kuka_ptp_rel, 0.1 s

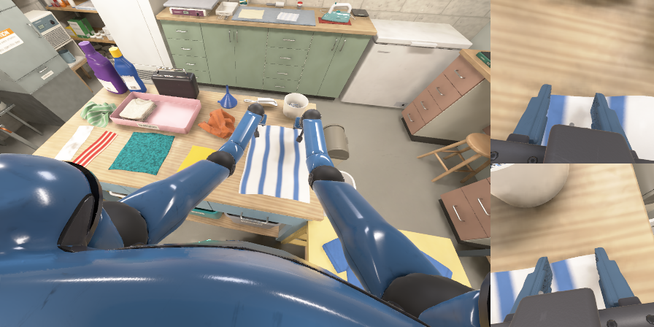R joints -6 48 43 -4 -57 8, 814 -150 27, 56 0 -83, 0 -100 0, 54. L joints -12 46 46 -8 -59 13, 798 91 28, 56 0 -83, -1 -100 0, 50. Torso joints 698. Base. Camera 98 15 709, 52 11 -85, 21 -98 0

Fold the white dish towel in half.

R: PTP_REL {A1 -0.04, A2 0.20, A3 -0.86, A4 -0.06, A5 0.65, A6 0.10}
R: GRIP(52.3)
L: PTP_REL {A1 -0.01, A2 0.08, A3 -0.60, A4 -0.04, A5 0.51, A6 0.10}
